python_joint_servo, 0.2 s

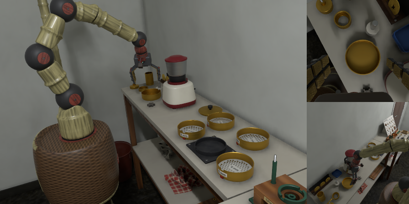R joints -29 -23 51 94 21 44 -60, 432 300 112, 9 33 -94, 96 -26 0, 132. Torso joints 100. Base. Camera 263 -1224 574, 12 92 -36, 98 -17 -10
arm.servo_j([-0.501, -0.396, 0.895, 1.648, 0.365, 0.774, -1.039])
arm.gripper.move(0.132)
torso.move(0.100)
base.move(0.000, 0.000, 0.000)

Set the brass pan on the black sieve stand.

arm.servo_j([-0.451, -0.346, 0.940, 1.604, 0.435, 0.777, -1.286])
